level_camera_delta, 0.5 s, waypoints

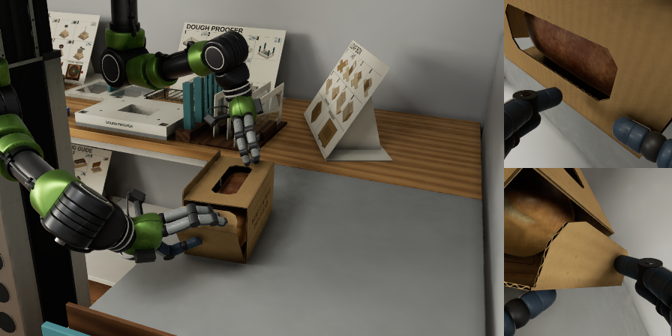R -68 457 777, 88 17 44, 36 -84 -40, 54, tips 0 -32 130, 12 30 147, -12 47 147. L 14 412 991, 22 73 -64, 20 61 76, 48, tips 0 27 127, 12 -30 146, -12 -47 146. Base. Camera 548, 1 40 92, 100 -2 0

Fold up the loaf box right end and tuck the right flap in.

R505512518487493504499t500500500i500497498m500500500 L499505499499500501505t500506503i500500500m500499500 B500500500
